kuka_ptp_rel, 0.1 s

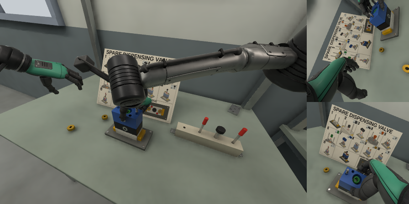R joints 134 32 -103 124 72 -89 133, 493 -29 123, 19 25 -95, 82 -58 1, 44, tips 15 15 124, 21 74 125, 3 74 125, -13 74 122, -28 73 109. L joints 79 37 -31 79 79 -83 -59, 672 208 136, 39 1 -92, -21 97 -8, 70, tips 15 -5 125, 21 -89 126, 4 -89 125, -12 -90 122, -28 -91 109. Torso joints 144. Base. Head -16 22. Camera 206 -25 376, 77 -25 -59, -26 -96 7

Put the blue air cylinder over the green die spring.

R: PTP_REL {A1 -0.14, A2 -0.07, A3 -0.09, A4 -0.18, A5 -0.16, A6 0.11, A7 -0.05}
R: GRIP(29.2)
L: PTP_REL {A1 0.02, A2 -0.03, A3 -0.02, A4 -0.06, A5 -0.02, A6 0.00, A7 -0.02}
L: GRIP(69.7)
